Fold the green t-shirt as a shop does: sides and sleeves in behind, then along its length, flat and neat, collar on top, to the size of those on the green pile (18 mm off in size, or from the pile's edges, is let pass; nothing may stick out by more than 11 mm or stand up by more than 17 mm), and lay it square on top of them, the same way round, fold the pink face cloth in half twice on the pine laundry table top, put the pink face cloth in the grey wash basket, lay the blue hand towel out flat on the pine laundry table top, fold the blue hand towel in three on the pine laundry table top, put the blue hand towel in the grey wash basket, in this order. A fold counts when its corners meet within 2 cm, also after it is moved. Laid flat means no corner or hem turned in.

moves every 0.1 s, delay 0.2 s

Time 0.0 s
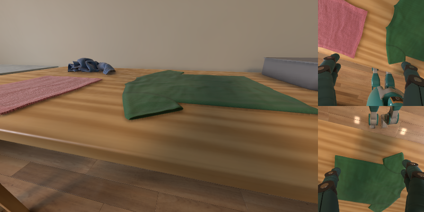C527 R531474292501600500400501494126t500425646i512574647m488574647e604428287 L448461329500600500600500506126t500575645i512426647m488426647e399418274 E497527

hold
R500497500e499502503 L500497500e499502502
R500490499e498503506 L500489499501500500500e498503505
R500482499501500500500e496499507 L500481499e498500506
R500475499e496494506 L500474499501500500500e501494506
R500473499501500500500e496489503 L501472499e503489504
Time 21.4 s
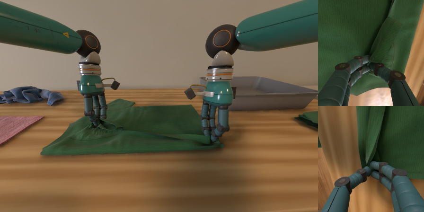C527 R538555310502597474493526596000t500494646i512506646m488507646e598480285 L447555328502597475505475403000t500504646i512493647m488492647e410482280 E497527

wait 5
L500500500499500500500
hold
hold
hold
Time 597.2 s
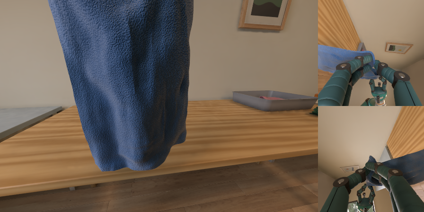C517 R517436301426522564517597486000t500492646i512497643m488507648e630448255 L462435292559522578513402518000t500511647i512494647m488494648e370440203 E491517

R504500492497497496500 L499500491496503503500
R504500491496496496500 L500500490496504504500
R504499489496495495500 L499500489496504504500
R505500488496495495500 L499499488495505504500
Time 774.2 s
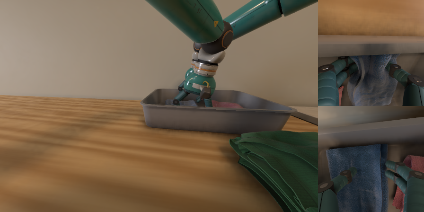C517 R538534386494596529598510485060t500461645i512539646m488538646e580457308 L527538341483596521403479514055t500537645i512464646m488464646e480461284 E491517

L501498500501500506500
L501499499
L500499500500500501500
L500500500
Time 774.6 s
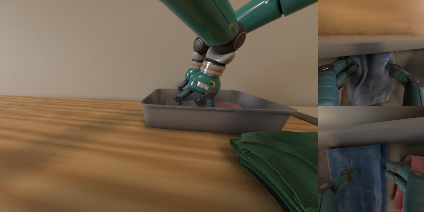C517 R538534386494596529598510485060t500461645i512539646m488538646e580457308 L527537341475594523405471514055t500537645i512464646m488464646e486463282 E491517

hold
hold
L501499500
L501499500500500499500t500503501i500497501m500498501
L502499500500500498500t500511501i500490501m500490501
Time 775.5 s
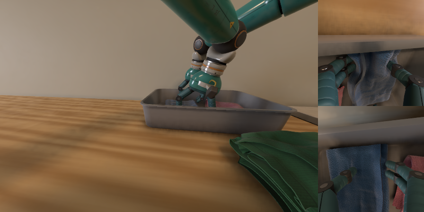C517 R538534386494596529598510485060t500461645i512539646m488538646e580457308 L528537341478595523404474514084t500552646i512450647m488450647e485462282 E491517

L502499499500500497500
L503499499500500497500
L503499500500500497500
L503499500499500497500
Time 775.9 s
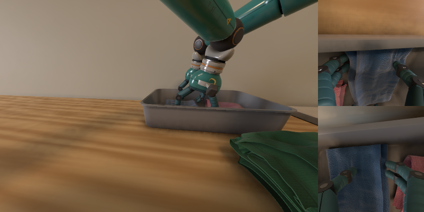C517 R538534386494596529598510485060t500461645i512539646m488538646e580457308 L529536341482596522403479514094t500556646i512445647m488445647e483461283 E491517

L502499500
L502499499500500498500
L503499499500500498500
hold
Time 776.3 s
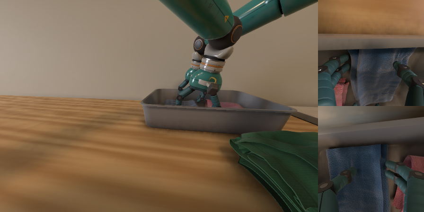C517 R538534386494596529598510485060t500461645i512539646m488538646e580457308 L530536341485597521403482514094t500556646i512445647m488445647e482460284 E491517

L501500500500500499500
L501497500
L500493500500500499500
L499491500499500498500
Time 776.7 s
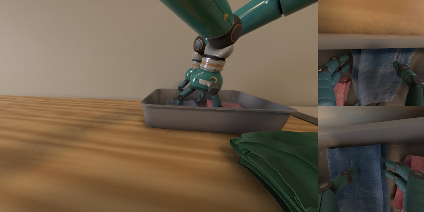C517 R538534386494596529598510485060t500461645i512539646m488538646e580457308 L531535340487597522402484514094t500556646i512445647m488445647e481459284 E491517

L499491500499500498500
L500492500
L500492500500500499500
hold
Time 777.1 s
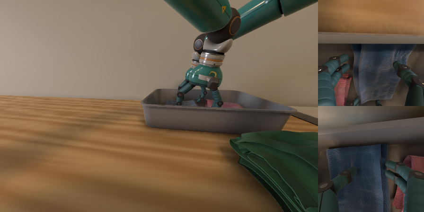C517 R538534386494596529598510485060t500461645i512539646m488538646e580457308 L531531340489597521402486515094t500556646i512445647m488445647e480456284 E491517

hold
hold
hold
L501500500500500499500t500494500i500504500m500503500
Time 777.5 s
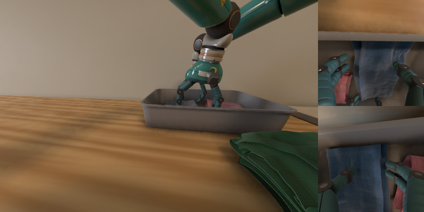C517 R538534386494596529598510485060t500461645i512539646m488538646e580457308 L531530340490597521402487515094t500556646i512445647m488445647e479455285 E491517

L501500499t500487500i500512500m500511500
L501500498499500498500i500512500
Li500512500m500511500
L501500499500500499500t500496500i500512500m500511500
L501500498500500498500t500497500i500512500m500511500
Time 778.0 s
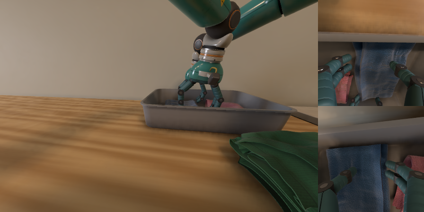C517 R538534386494596529598510485060t500461645i512539646m488538646e580457308 L531530340492598520402489515073t500545646i512455647m488454647e478455285 E491517

L501500498t500496500i500512500m500512500
L501500499499500499500t500492500i500512500m500512500
L501500498499500499500t500489500i500506500m500511500
L501500498499500498500t500488500i500505500m500506500
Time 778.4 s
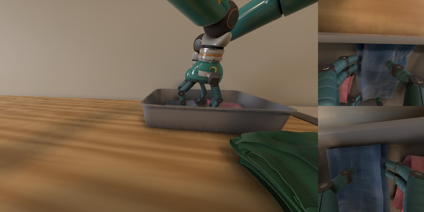C517 R538534386494596529598510485060t500461645i512539646m488538646e580457308 L532530339494598520401491515057t500541646i512468647m488467647e477454285 E491517

L501500498t500488500i500504500m500505500
L501501499500500498500t500497499i500505499m500504499
L501500499t500497500i500502500m500502500
L501500499499500499500t500496499i500502500m500503499
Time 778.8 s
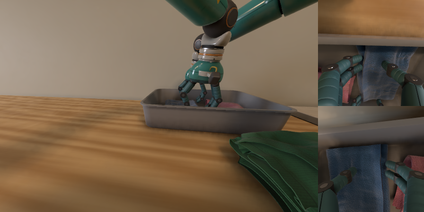C517 R538534386494596529598510485060t500461645i512539646m488538646e580457308 L532530338496598519401493515036t500528646i512475647m488475647e475454286 E491517

L501500498499500499500t500491498i500505499m500505499
L501501498499500498500t500498500i500501500m500501500
L501500499i500499500m500498500
L501500499500500499500
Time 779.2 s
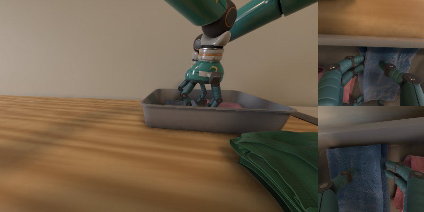C517 R538534386494596529598510485060t500461645i512539646m488538646e580457308 L533530338499598518401496515026t500522644i512479646m488480646e474454286 E491517

L501500498500500498500
L501500498
L501500499499500499500
L501501499499500499500
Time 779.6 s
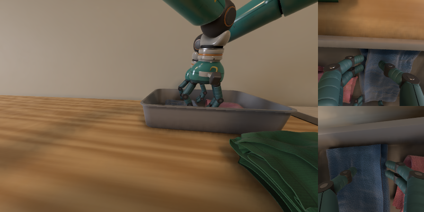C517 R538534386494596529598510485060t500461645i512539646m488538646e580457308 L533530337501598518401498515031t500525645i512477646m488476646e473453287 E491517

L500504499500500499500
L500506500
L500507500
L500507500
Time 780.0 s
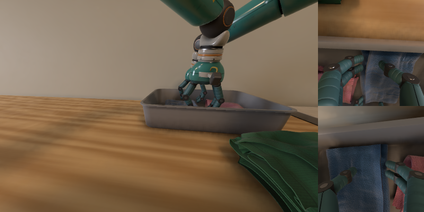C517 R538534386494596529598510485060t500461645i512539646m488538646e580457308 L534531337502598517401500515031t500525645i512477646m488476646e472454287 E491517

L500507500500500499500
L500507500
L500507500
L500507500
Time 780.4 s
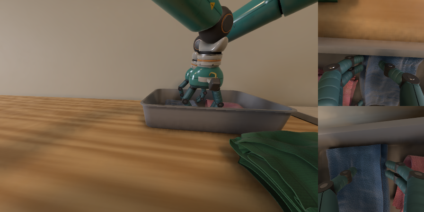C517 R538534386494596529598510485060t500461645i512539646m488538646e580457308 L534535337503598517401501515031t500525645i512477646m488476646e472455287 E491517

L500504500
hold
hold
L500502500496500499500t500495500i500504500m500504500
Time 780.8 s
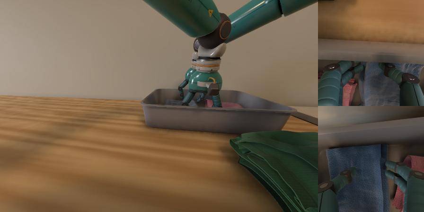C517 R538534386494596529598510485060t500461645i512539646m488538646e580457308 L534537337503598517401501515031t500525645i512477646m488476646e472456288 E491517

L500503501492500499500
L500503501494500499500t500495500m500504500
L500501500t500495500i500504500m500504500
Lt500495500i500504500m500504500
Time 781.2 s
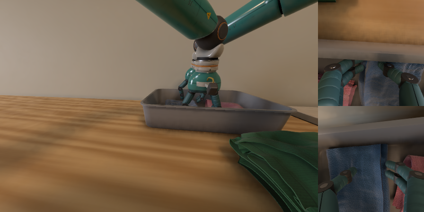C517 R538534386494596529598510485060t500461645i512539646m488538646e580457308 L534537337504599510401503515024t500521645i512480646m488479646e474460288 E491517

Lt500495500i500504500m500504500
L499500501t500495500i500504500m500504500
Lt500495500i500504500m500504500
L499500500t500495500i500504500m500504500
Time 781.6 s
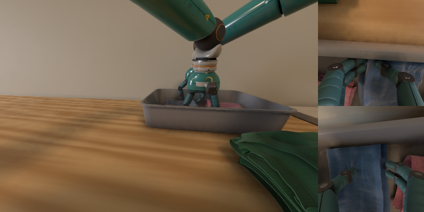C517 R538534386494596529598510485060t500461645i512539646m488538646e580457308 L534538337505599510401503515015t500516646i512484646m488483646e473460288 E491517

Lt500495500i500504500m500505500
Lt500495500i500504500m500505500
Lt500494500i500505500m500505500
L500499500t500494499i500505500m500505500
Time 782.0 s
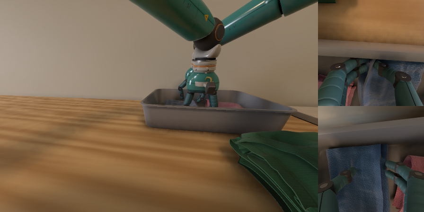C517 R538534386494596529598510485060t500461645i512539646m488538646e580457308 L533538337505599510401503515006t500511646i512487647m488488647e473460288 E491517

Lt500495499i500506500m500506500
Lt500498499i500507499m500507499
Li500508499m500508499
Li500509499m500509499
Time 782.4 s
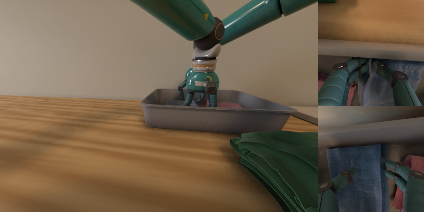C517 R538534386494596529598510485060t500461645i512539646m488538646e580457308 L533537337505599510401503515003t500509647i512489648m488490648e473460288 E491517

Li500509498
Lt500493497i500506497m500505497
Lt500487495i500509495m500509495
L500499500t500482492i500512494m500512493
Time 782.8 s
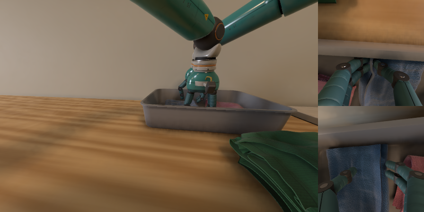C517 R538534386494596529598510485060t500461645i512539646m488538646e580457308 L533537337505599510401503515002t500512647i512493648m488493648e473460288 E491517

L500496500t500481492i500514494m500514494
L499492500
L499489500
L499487500500500501500
L499487500501500503500
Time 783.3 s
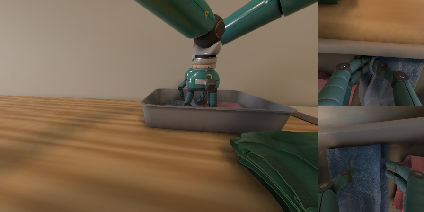C517 R538534386494596529598510485060t500461645i512539646m488538646e580457308 L533535337505599510401503515001t500510647i512492648m488493648e472458288 E491517

L500488500502500504500
L501490500503500505500
L501491500503500505500
L501492500503500504500
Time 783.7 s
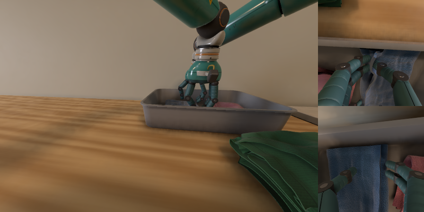C517 R538534386494596529598510485060t500461645i512539646m488538646e580457308 L533529337499599513401497515001t500510647i512492648m488493648e475455286 E491517

L501493500503500504500
L502495500502500504500
L502497500501500503500
hold
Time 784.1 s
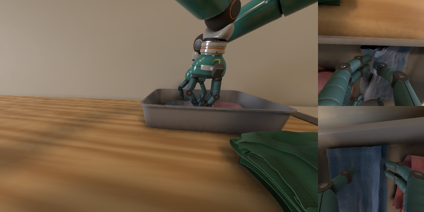C517 R538534386494596529598510485060t500461645i512539646m488538646e580457308 L533526337493598517402491515000t500510647i512492648m488493648e478453284 E491517

hold
hold
hold
R501500498500500501500t500505500i500495500m500495500
R502499496499500503500t500512500i500488500m500488500
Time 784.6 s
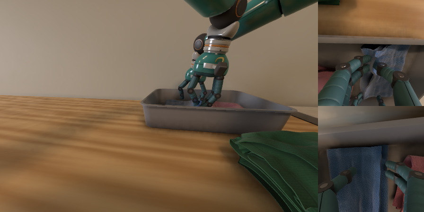C517 R538534386494596529598510485060t500461645i512539646m488538646e580457308 L533526337492598517402489515000t500510647i512492648m488493648e479453284 E491517

R503499495499500503500
R503499495500500503500t500510500i500489500m500489500
R503499496500499503500t500503500i500498500m500498500
R503499496499499503500t500502500i500498500m500498500
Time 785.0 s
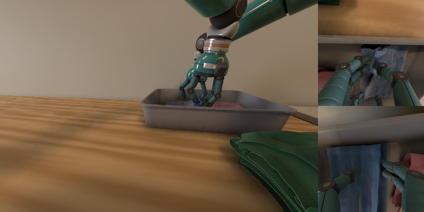C517 R539534384491596528598513485041t500471645i512529646m488529646e584456307 L533526337492598517402490515000t500510647i512492648m488493648e479453284 E491517

R503499495499500503500t500502500i500499500m500498500
R502499495499500503500t500507498i500494499m500494499
R503499496499500503500t500501500i500500501m500499500
R502499496499500503500t500505499i500496499m500496499
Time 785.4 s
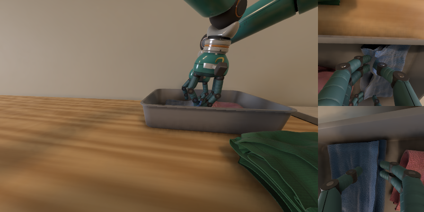C517 R540533382487595527597518485034t500474645i512526646m488525646e588456305 L533526337492598517402490515000t500510647i512492648m488493648e479453284 E491517

R503499496499500503500t500498501i500500501m500501501
R503500496
R501502497500500501500
R500505498
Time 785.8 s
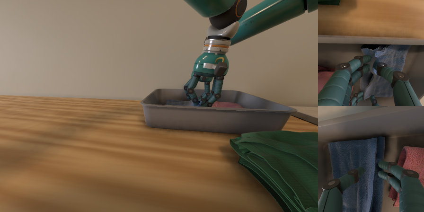C517 R541533380483595526596522485028t500478645i512523646m488523646e591456304 L533526337492598517402490515000t500510647i512492648m488493648e479453284 E491517

R499506499
R499506500
R499506500
R500506499
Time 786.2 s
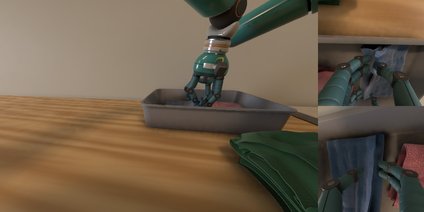C517 R541535379482595526596522485031t500476645i512524647m488524647e591457304 L533526337492598517402490515000t500510647i512492648m488493648e479453284 E491517

hold
hold
hold
R499500501500500499500t500504500i500495500m500494500
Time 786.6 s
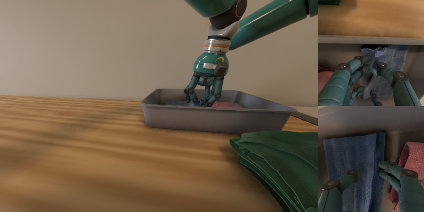C517 R541537379482595526596522485031t500476645i512524647m488524647e591458304 L533526337492598517402490515000t500510647i512492648m488493648e479453284 E491517

R498500501
R497500500499500499500t500504501i500494500
R497499500t500504501i500494500m500494500
R497499500500500499500t500505500i500494500m500494500
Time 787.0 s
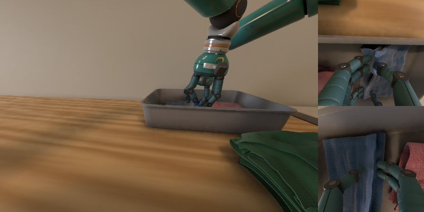C517 R540537379483595525597521485023t500479645i512519647m488519647e590458305 L533526337492598517402490515000t500510647i512492648m488493648e479453284 E491517

R498500500t500506500i500494500m500494500
R498500501500500499500t500506500i500494500m500494500
R497499501t500506500i500494500m500494500
R497499500500500499500t500506500i500494500m500494500
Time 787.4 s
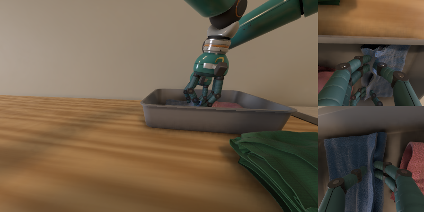C517 R539537380484596525597520485010t500485646i512513647m488513647e588458305 L533526337492598517402490515000t500510647i512492648m488493648e479453284 E491517

R497499500500500498500t500506500i500494500m500494500
R497500500t500506500i500494500m500494500
R497500501t500506499i500494499m500493499
Rt500507499i500493499m500492499
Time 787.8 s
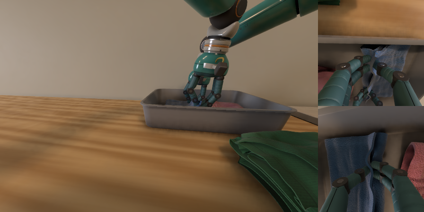C517 R538536380486596525597518485000t500491646i512507648m488508648e587457306 L533526337492598517402490515000t500510647i512492648m488493648e479453284 E491517

Rt500506498i500495498m500494498
Rt500511495i500491496m500491496
Rt500517492i500486494m500486493
Rt500518491i500486493m500485493
hold
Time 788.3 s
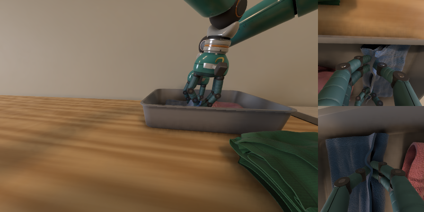C517 R538536380486596525597518485000t500491647i512506648m488507648e586457306 L533526337492598517402490515000t500510647i512492648m488493648e479453284 E491517

hold
R500497500 L500501500
R500495500 L500502500501500501500
R500492501500500501500e499494500 L501502500
R501490502 L501502500501500502500
R502490502500500502500 L501503500501500502500
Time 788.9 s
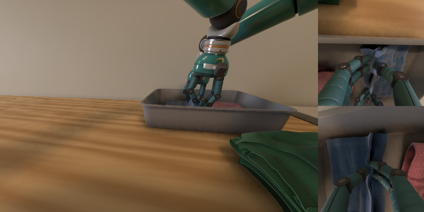C517 R538535380486596525597518485000t500492647i512505648m488506648e586456306 L533526337491598518402489515000t500510647i512492648m488493648e480454284 E491517

R502493501500500502500 L502504500502500502500
R503496501500500502500 L502504500502500502500
R503499501501499503500 L502504499501501502500
R504501500501500504500 L501505499501501502500
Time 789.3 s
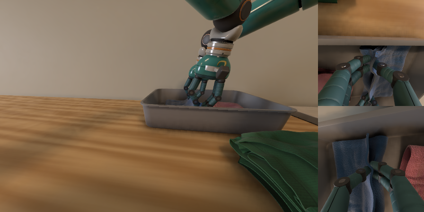C517 R538531381483595525597521485000t500492647i512505648m488506648e588455305 L534528337488597520402485514000t500510647i512492648m488493648e482455283 E491517

R504501500501500504500 L501505500501500502500
R504501500501500504500 L502504500501500502500
R505502500500500504500 L502504500501500502500
R505504500500500504500 L501505500501500502500
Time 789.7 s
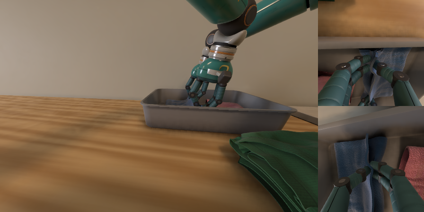C517 R540531381478594526595527486000t500492647i512505648m488506648e591456304 L535530337485597521403482515000t500510647i512492648m488493648e484457282 E491517

R503505500501500503500 L501506500501500502500
R502505499501500503500 L501505500500500502500
R502505499500500503500 L501504499500500502500
R502505500500500502500i500487494 L501503500
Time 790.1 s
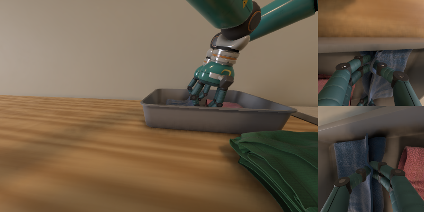C517 R541533381473592527594532486000t500492647i512505648m488506648e594458303 L535532337483596522403479515000t500510647i512492648m488493648e487460281 E491517

R501503501 L501503500500500501500
R500501500500500501500
hold
hold
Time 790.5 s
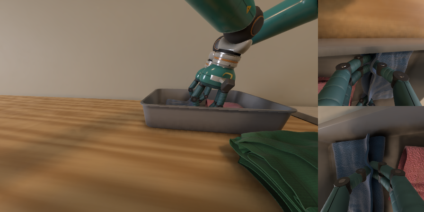C517 R542534381471592527593534486000t500492647i512505648m488506648e595459302 L536533337481596522404478515000t500510647i512492648m488493648e489461280 E491517

R501500500500500498500 L501500500500500499500
R502500500500500497500 L502500500500500498500
R503500500499500496500 L503499499500500497500
R504500499499500494500 L504499499499500496500
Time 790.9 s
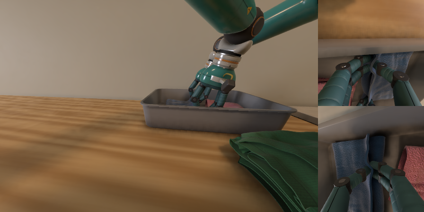C517 R542534381472592527594532486000t500492647i512505648m488506648e595459302 L536533337482596522403479515000t500510647i512492648m488493648e488461280 E491517

R504499500499500494500 L504499500499500496500
R505498500499500494500 L505500499499500495500
R505499500499500494500 L505500499499500495500
R504499500499500494500 L504500499499500496500
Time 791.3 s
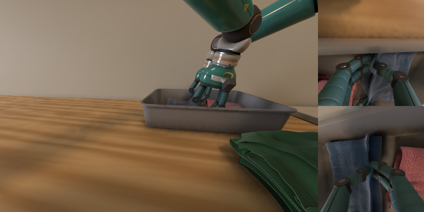C517 R545534380480595526596524485000t500492647i512505648m488506648e593457303 L538533336489597521402485515000t500510647i512492648m488493648e486460281 E491517

R503500499499500495500 L503501499500500497500
R503499500500500496500 L503500500500500497500
R502500500
hold
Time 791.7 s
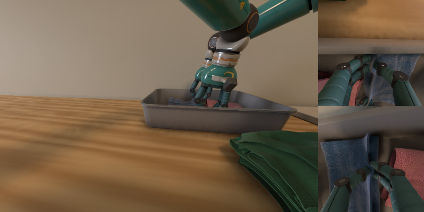C517 R546534380488596525598516485000t500492647i512505648m488506648e591456304 L540533336494598520402491515000t500510647i512492648m488493648e484459282 E491517

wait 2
Rt500514493i500489495m500488494 Lt500485492i500512494m500512494
Rt500503497i500500498m500499497 Lt500496496i500502497m500501497
Rt500490498i500511499m500511498 Lt500508498i500491498m500490498
Rt500486499i500515499m500514499 Lt500512499i500487499m500486499
Rt500485500i500516500m500516500 Lt500513500i500486500m500486500
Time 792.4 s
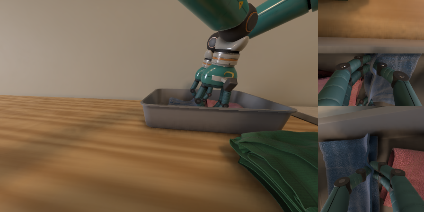C517 R546534380488596525598516485000t500492646i512506647m488507647e591456304 L540533336494598520402491515002t500511646i512492647m488492647e484459282 E491517

Rt500491500i500510500m500509500 Lt500508500i500491500m500492500
Rt500497500i500504500 Lt500502500i500497500
hold
R501499500 L501500500
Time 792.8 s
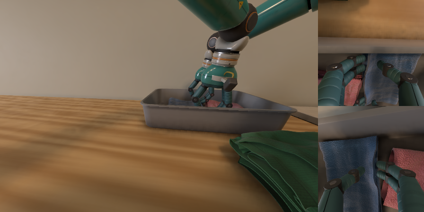C517 R546534380488596525598516485027t500477645i512522646m488522646e591456304 L540533336494598520402491515027t500523645i512479647m488479646e484459282 E491517

R502499499t500501500m500499500 L502500499
R503499499 L503499499
R503498500 L503497499
R503497500 L503496499
